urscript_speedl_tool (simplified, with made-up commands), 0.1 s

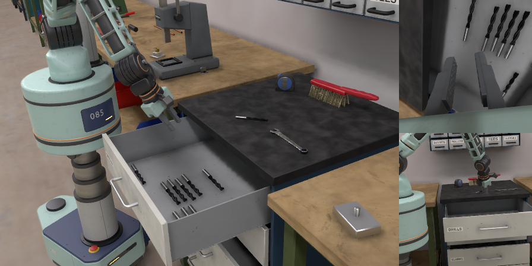R -104 549 1128, 46 88 13, -55 40 -74, 24. Camera 773, -3 45 89, 100 6 0

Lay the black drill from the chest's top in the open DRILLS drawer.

speedl(in_tool([0.089, -0.203, 0.066, -0.23, 0.22, -0.40]), a=5)
rq_move(180)
